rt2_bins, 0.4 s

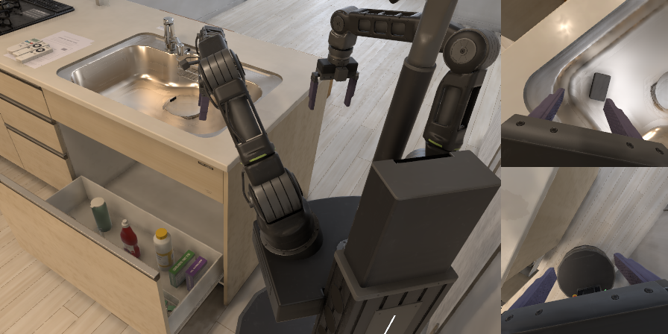R 421 -81 986, 0 0 -100, 0 -100 0, 110. L 607 300 883, 2 15 -99, 100 -9 1, 76. Camera -565 432 1641, 73 -20 -65, -22 -97 4

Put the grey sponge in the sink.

0 128 128 128 128 128 128 0 125 127 134 128 128 128 79
